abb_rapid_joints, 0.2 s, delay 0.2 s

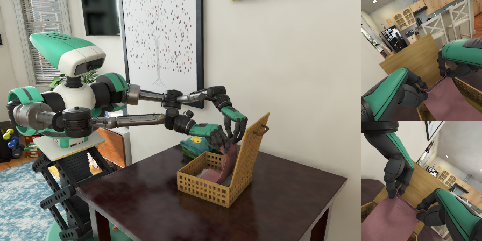R joints 105 -9 -94 47 26 -41 76, 761 184 929, 54 19 -82, 79 21 57, 0, tips 14 39 125, 25 49 125, 7 52 126, -10 43 56, -22 41 51. L joints 86 46 -50 71 71 -57 11, 748 276 931, 20 -24 -95, -96 13 -24, 0, tips 17 -39 124, 25 -52 126, 3 -44 124, -10 -43 56, -22 -42 51. Torso joints 139. Camera 1264 -603 1352, -63 71 -32, 75 66 -3
T_ROB_R: MoveAbsJ [105.1,-9.2,-93.6,47.0,26.4,-41.2,75.6], vmax, fine, tool0;
T_ROB_R: g_MoveTo 0.0;
T_ROB_R: Set_thumb [14.0,39.3,124.9];
T_ROB_R: Set_index [25.2,49.4,125.4];
T_ROB_R: Set_middle [6.8,51.7,125.7];
T_ROB_R: Set_ring [-9.7,42.8,56.0];
T_ROB_R: Set_little [-21.7,41.5,51.0];
T_ROB_L: MoveAbsJ [86.5,45.6,-50.5,70.5,71.1,-56.7,11.0], vmax, fine, tool0;
T_ROB_L: g_MoveTo 0.0;
T_ROB_L: Set_thumb [16.7,-38.6,124.3];
T_ROB_L: Set_index [25.3,-52.0,125.7];
T_ROB_L: Set_middle [3.0,-44.3,124.2];
T_ROB_L: Set_ring [-10.0,-43.1,56.0];
T_ROB_L: Set_little [-21.8,-41.6,51.1];
Set_torso [139.1];

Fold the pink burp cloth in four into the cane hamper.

T_ROB_R: MoveAbsJ [104.8,-9.0,-93.7,47.0,26.3,-40.5,75.4], vmax, fine, tool0;
T_ROB_R: Set_thumb [16.7,59.9,117.0];
T_ROB_R: Set_index [21.0,39.6,120.9];
T_ROB_R: Set_middle [5.5,42.1,120.5];
T_ROB_R: Set_ring [-9.8,43.0,55.8];
T_ROB_R: Set_little [-21.1,40.6,51.7];
T_ROB_L: MoveAbsJ [85.8,45.6,-50.1,70.3,71.8,-56.0,9.9], vmax, fine, tool0;
T_ROB_L: Set_thumb [17.0,-56.9,117.3];
T_ROB_L: Set_index [21.7,-42.0,121.6];
T_ROB_L: Set_middle [4.8,-38.4,120.7];
T_ROB_L: Set_ring [-10.1,-43.3,55.8];
T_ROB_L: Set_little [-21.2,-40.8,51.4];
